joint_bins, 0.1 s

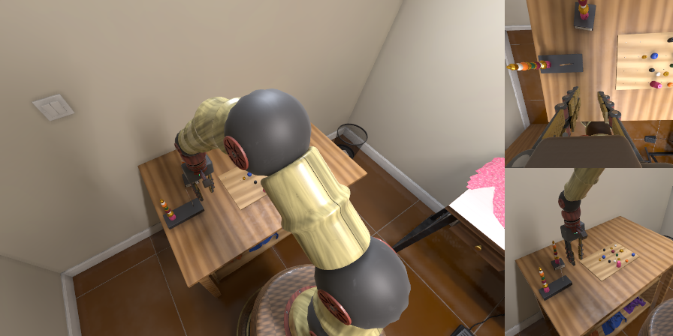R joints -29 14 34 91 1 42 6, 515 278 209, -1 1 -100, 38 -92 -1, 38. Torso joints 256. Base. Camera 49 182 977, 57 -11 -81, -18 -98 0

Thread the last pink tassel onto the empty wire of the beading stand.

136 128 130 130 128 124 120 73 128 128 128 128
